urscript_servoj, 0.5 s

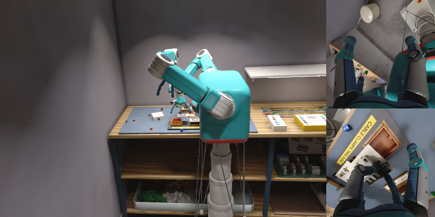R joints 58 105 -88 136 -100 57 -45, 258 -428 110, -1 1 -100, 1 -100 -1, 21, tips 0 -13 122, 76 0 122, 0 22 124, -80 0 120. L joints 125 27 -74 100 -50 115 9, 273 60 425, 1 50 -87, -1 -87 -50, 126, tips 0 73 123, 73 0 123, 0 -73 123, -73 0 123. Torso joints 536. Base. Camera 140 1368 864, 13 -92 -37, -99 -11 -7
servoj([1.0065, 1.8389, -1.5308, 2.3705, -1.7442, 0.9975, -0.7832]) # right
rq_move(212) # right
set_thumb([0.000, -0.013, 0.122]) # right
set_index([0.076, 0.000, 0.122]) # right
set_middle([0.000, 0.022, 0.124]) # right
set_ring([-0.080, 0.000, 0.120]) # right
servoj([2.1779, 0.4700, -1.2957, 1.7396, -0.8753, 2.0074, 0.1637]) # left
rq_move(0) # left
set_thumb([0.000, 0.073, 0.123]) # left
set_index([0.073, 0.000, 0.123]) # left
set_middle([0.000, -0.073, 0.123]) # left
set_ring([-0.073, 0.000, 0.123]) # left
set_torso([0.536])
set_base([0.000, 0.000, 0.0000])

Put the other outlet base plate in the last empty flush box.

servoj([1.0048, 1.8453, -1.5315, 2.3777, -1.7479, 0.9946, -0.7812]) # right
rq_move(241) # right
set_thumb([0.000, -0.004, 0.117]) # right
set_middle([0.000, 0.003, 0.115]) # right
set_ring([-0.085, 0.000, 0.117]) # right
servoj([2.1810, 0.4706, -1.2939, 1.7452, -0.8711, 2.0055, 0.1698]) # left
set_base([0.042, 0.000, 0.0000])
